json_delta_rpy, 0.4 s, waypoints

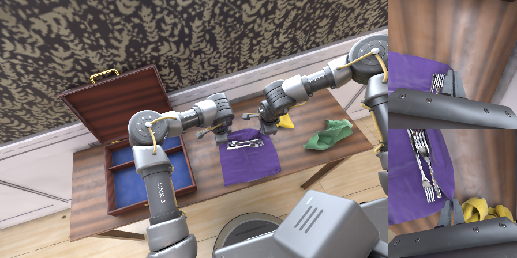R 515 -146 50, 15 -2 -99, 98 -14 15, 7. L 538 41 50, 15 -2 -99, 98 -15 15, 2. Base. Camera 128 145 883, 51 -1 -86, -26 -95 -15

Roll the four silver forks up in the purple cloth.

{"right": {"position": {"x": -25.4, "y": 1.7, "z": 5.0}, "rotation": {"roll": -1.5, "pitch": -12.3, "yaw": 0.2}}, "left": {"position": {"x": -19.3, "y": 5.2, "z": 0.0}, "rotation": {"roll": -2.0, "pitch": -12.5, "yaw": 0.2}, "grip": 0.00}}
